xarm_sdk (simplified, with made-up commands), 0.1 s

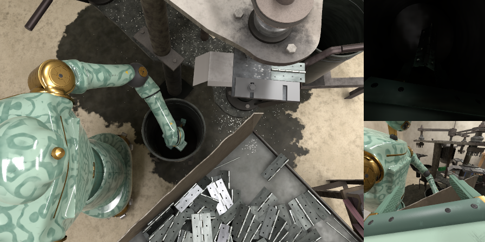R 350 -275 1036, -10 99 -6, 95 11 28, 110. L 462 133 452, -1 2 -100, 76 -65 -2, 46. Camera 505 -49 1743, -1 22 -98, 100 -3 -1
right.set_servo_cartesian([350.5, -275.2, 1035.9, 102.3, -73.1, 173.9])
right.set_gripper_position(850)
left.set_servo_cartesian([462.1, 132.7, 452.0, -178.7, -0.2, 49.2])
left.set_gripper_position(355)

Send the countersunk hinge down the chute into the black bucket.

right.set_servo_cartesian([349.0, -275.3, 1036.4, 102.1, -73.0, 174.1])
left.set_servo_cartesian([462.3, 132.5, 452.6, -178.8, -0.4, 49.2])
left.set_gripper_position(309)
